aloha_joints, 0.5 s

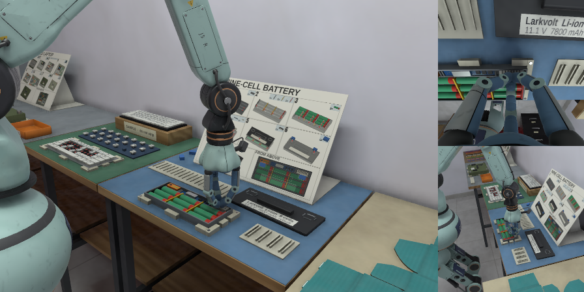R joints 22 33 119 7 20 89, 372 -168 37, 0 -1 -100, -46 -89 1, 0, tips 0 -4 146, 4 5 146, -6 3 146. Torso joints 274. Base. Camera -168 -658 442, 69 63 -34, 68 -73 2
[0.388, 0.583, 2.071, 0.114, 0.355, 1.551, 0.00, 0.000, -0.004, 0.146, 0.004, 0.005, 0.146, -0.006, 0.003, 0.146, 0.274, 0.000, 0.000, 0.000]

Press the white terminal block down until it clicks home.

[0.390, 0.628, 2.053, 0.141, 0.334, 1.523, 0.33, 0.000, 0.025, 0.124, -0.031, -0.018, 0.110, 0.028, -0.017, 0.112, 0.274, 0.000, 0.000, 0.000]
